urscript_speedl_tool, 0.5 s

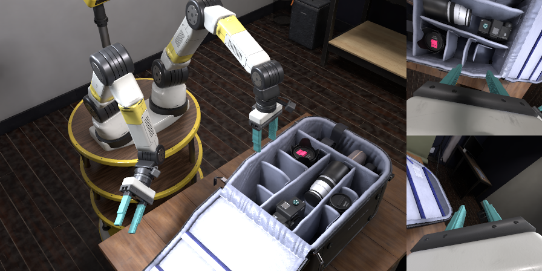R -282 1093 801, -26 28 -93, -56 -82 -9, 50. L 169 977 1042, 3 100 -3, -70 0 -71, 68. Camera 1333, -2 67 74, 100 4 0

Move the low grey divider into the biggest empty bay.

speedl(in_tool([0.000, 0.000, 0.000, 0.00, 0.00, 0.00]), a=5) # right
rq_move(139) # right
speedl(in_tool([0.000, 0.001, 0.001, 0.00, 0.00, 0.00]), a=5) # left
rq_move(0) # left
